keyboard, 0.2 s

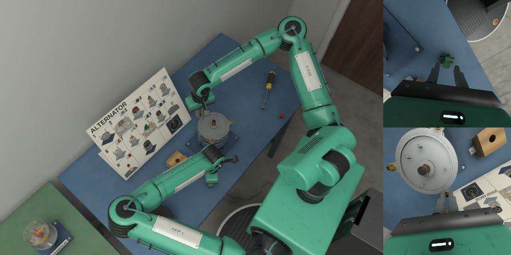R 11 1141 728, -1 100 1, -90 0 -43, 9. L 51 1247 476, -1 100 -1, 4 -1 -100, 36. Camera 1306, -2 87 50, 100 2 0

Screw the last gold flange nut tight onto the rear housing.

R> e24 x9
